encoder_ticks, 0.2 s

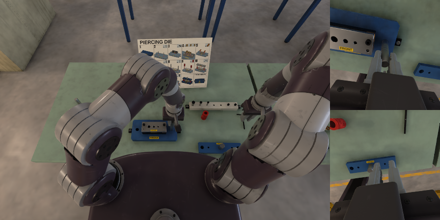R joints 34 15 37 104 0 22 -35, 333 -376 1056, 1 0 -100, 0 -100 0, 17. L joints -39 29 45 84 0 21 38, 348 -43 977, -1 0 -100, -2 -100 0, 17. Torso joints 871. Base. Head -1 61. Camera 8 -3 1729, 48 0 -88, -1 -100 0
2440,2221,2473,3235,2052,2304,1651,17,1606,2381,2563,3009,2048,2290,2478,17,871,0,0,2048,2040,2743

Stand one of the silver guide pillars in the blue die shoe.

2440,2221,2473,3235,2052,2304,1651,17,1607,2387,2564,3006,2049,2286,2477,0,871,0,0,2048,2039,2743
